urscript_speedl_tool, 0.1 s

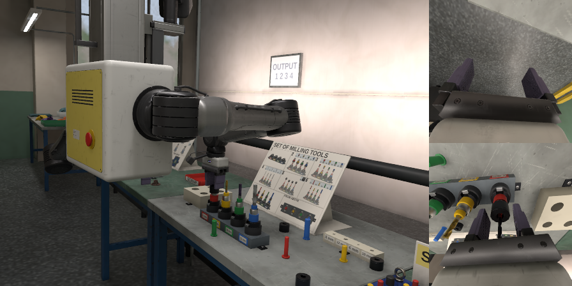R 13 323 1309, 0 100 0, -60 0 80, 46. L -285 340 1414, 0 100 0, 62 0 -79, 94. Base. Camera 458, 0 13 99, 100 -4 0

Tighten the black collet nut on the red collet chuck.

speedl(in_tool([0.000, 0.000, 0.000, -0.01, -0.02, -2.19]), a=5) # right
rq_move(131) # right
speedl(in_tool([0.000, 0.000, 0.000, 0.00, 0.00, 0.00]), a=5) # left
rq_move(0) # left
set_base([0.000, 0.000, 0.00])
